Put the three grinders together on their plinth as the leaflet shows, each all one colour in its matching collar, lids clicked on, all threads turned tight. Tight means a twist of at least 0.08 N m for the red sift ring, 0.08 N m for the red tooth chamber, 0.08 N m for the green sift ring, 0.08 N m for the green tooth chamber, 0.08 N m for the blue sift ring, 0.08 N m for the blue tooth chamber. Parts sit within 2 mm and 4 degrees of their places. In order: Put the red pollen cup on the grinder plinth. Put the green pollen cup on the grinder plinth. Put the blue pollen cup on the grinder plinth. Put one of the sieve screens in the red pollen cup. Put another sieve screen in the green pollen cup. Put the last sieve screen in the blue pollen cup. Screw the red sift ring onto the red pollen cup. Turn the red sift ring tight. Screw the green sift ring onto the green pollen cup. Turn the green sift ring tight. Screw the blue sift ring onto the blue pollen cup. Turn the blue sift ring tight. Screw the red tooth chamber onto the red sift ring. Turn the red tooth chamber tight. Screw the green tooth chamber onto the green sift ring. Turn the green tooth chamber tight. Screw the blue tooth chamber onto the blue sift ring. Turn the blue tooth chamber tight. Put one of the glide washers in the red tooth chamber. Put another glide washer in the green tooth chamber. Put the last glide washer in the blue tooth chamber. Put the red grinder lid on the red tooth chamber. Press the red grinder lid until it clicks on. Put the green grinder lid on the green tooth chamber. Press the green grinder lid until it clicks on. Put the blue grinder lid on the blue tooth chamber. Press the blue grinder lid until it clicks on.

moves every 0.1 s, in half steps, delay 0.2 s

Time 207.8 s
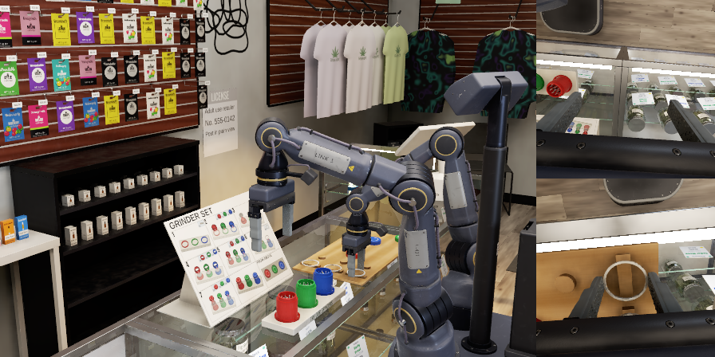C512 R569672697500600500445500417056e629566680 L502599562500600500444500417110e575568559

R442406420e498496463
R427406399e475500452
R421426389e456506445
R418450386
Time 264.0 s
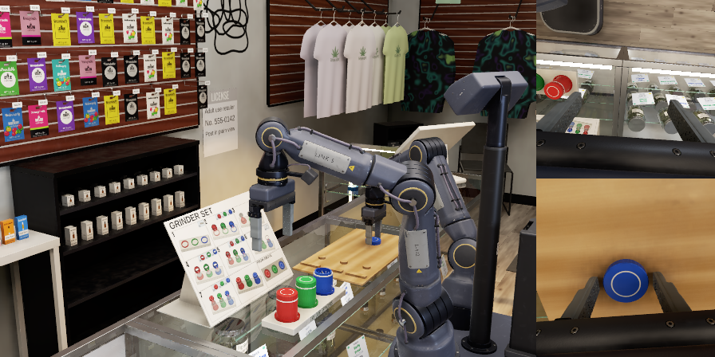C512 R596673776500600500445500417068e624579711 L502599562500600500444500417110e575568559

R501498498500500500460
R501498498500500500460
R503498499500500500460
R503500499
R503500499500500500460
R501500498500500500490
R499494493500500500490
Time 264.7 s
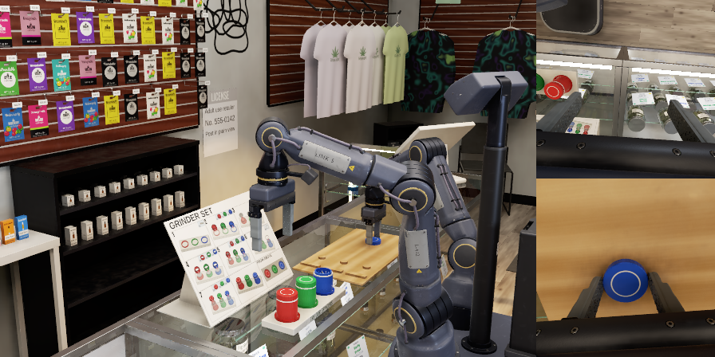C512 R596673775500600500445500417055e624579711 L502599562500600500444500417110e575568559

R495484484500500500490
R482460460
R465430427
R449408396e534454427
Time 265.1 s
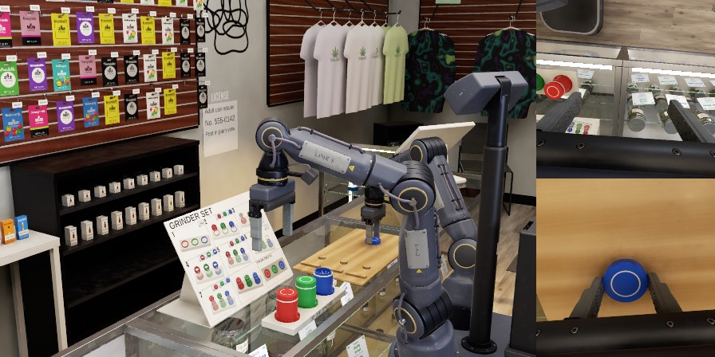C512 R596672774500600500445500417055e624578710 L502599562500600500444500417110e575568559

R441400377
R439420371
R438448369
R437476371
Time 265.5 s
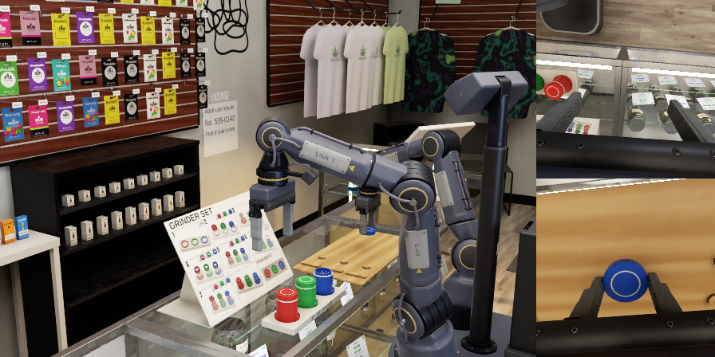C512 R586656756500600501445500417055e631570697 L502599562500600500444500417110e575568559

R435490370
R437498371
R438500369
R438500369e473496460
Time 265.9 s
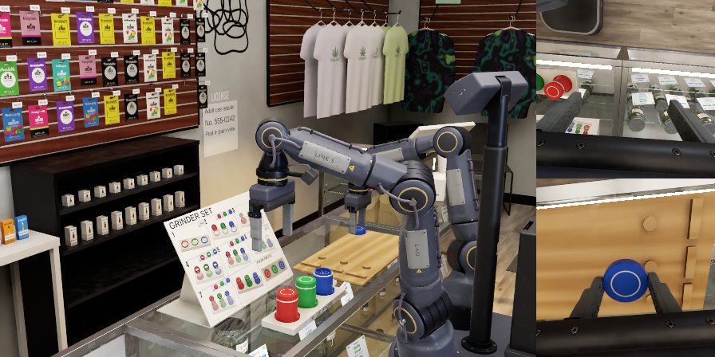C512 R573649729500600501445501417055e636567689 L502599562500600500444500417110e575568559

R440498374e464498455
R438498373
R436498372
R438500373
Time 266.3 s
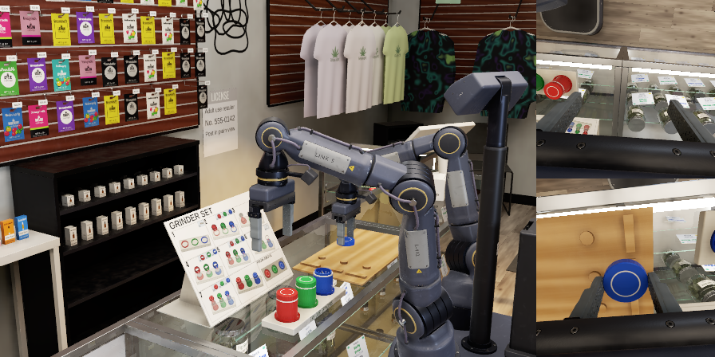C512 R560649703500600501445501417055e631566681 L502599562500600500444500417110e575568559

R440500374
R446502388
R458508410
R475510443
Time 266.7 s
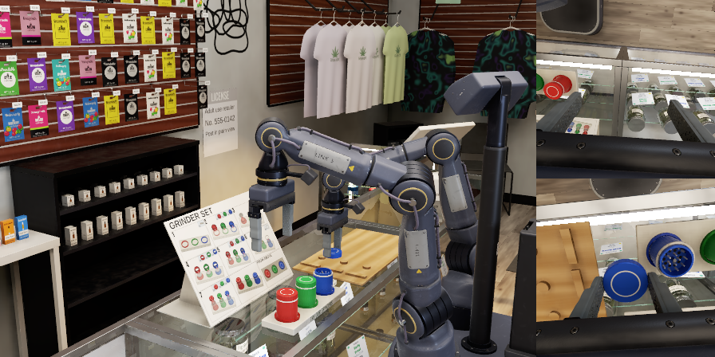C512 R546649676500600501444501417055e621567671 L502599562500600500444500417110e575568559

R489508472
R498504495
R502502501
hold
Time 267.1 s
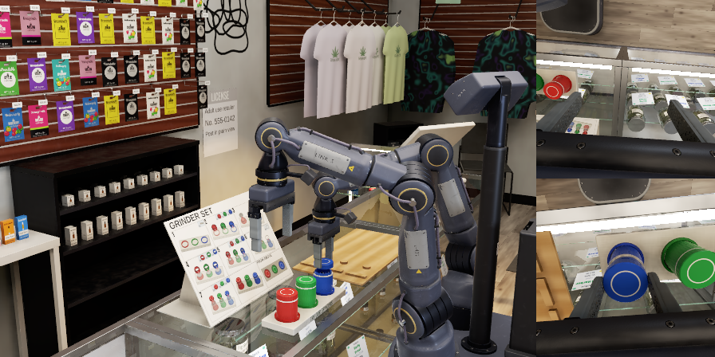C512 R540651663500600500445500417055e615569665 L502599562500600500444500417110e575568559

hold
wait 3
R504498504
hold
hold
